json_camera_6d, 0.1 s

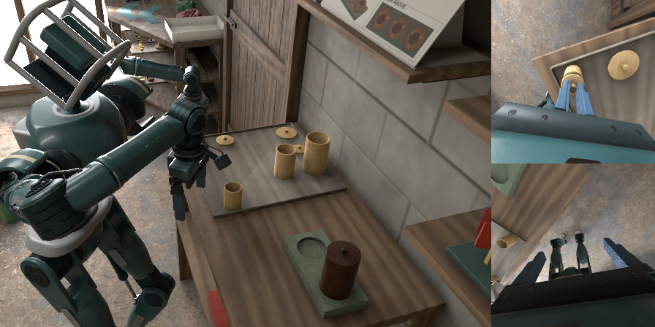R -123 78 1028, -4 81 58, -29 55 -78, 110. L -204 -150 1791, -5 81 59, 98 16 -14, 13. Base. Camera 1024, 4 -81 -58
{"right": {"position": [-0.123, 0.078, 1.028], "rotation": [0.955, 0.202, -0.216, -0.293, 0.548, -0.783], "gripper": 0.110}, "left": {"position": [-0.204, -0.150, 1.791], "rotation": [0.207, -0.571, 0.794, 0.977, 0.161, -0.139], "gripper": 0.013}, "base": [0.000, 0.000, 0.000]}

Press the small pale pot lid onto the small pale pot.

{"right": {"position": [-0.123, 0.078, 1.028], "rotation": [0.955, 0.202, -0.216, -0.293, 0.548, -0.783], "gripper": 0.110}, "left": {"position": [-0.204, -0.140, 1.798], "rotation": [0.208, -0.571, 0.794, 0.977, 0.160, -0.140], "gripper": 0.000}, "base": [0.000, 0.000, 0.000]}
